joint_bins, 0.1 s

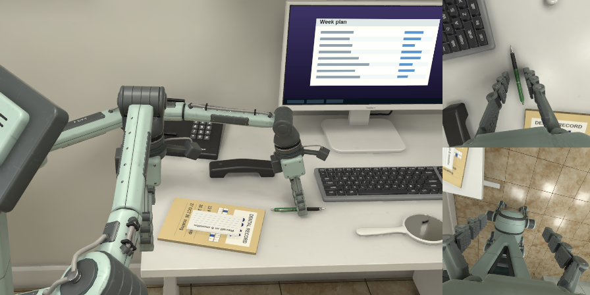R joints 120 23 -81 103 -57 102 -94, 400 -4 274, 0 0 -100, 0 -100 0, 116. L joints 91 39 -93 49 90 -74 10, 762 382 24, 25 0 -97, 0 -100 0, 34. Torso joints 237. Camera 448 -866 971, 7 85 -53, 100 -7 3

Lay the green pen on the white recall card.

128 128 128 128 128 128 128 255 128 128 128 128 128 128 128 74 128
